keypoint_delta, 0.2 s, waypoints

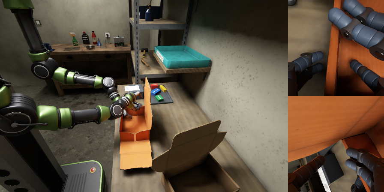R -23 492 684, 44 59 68, -29 81 -52, 36, tips 0 -28 146, 12 26 147, -12 24 148. L -83 575 670, 56 83 4, 10 -2 -100, 47, tips 0 33 146, 12 -30 147, -12 -30 147. Base. Camera 599, 1 55 84, 100 -1 0

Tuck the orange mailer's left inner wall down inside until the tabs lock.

R500501496508480514493522487t500497500i500503500m500543497 L502503499499501495498501506t500504501i500499500m500500500 B500500500
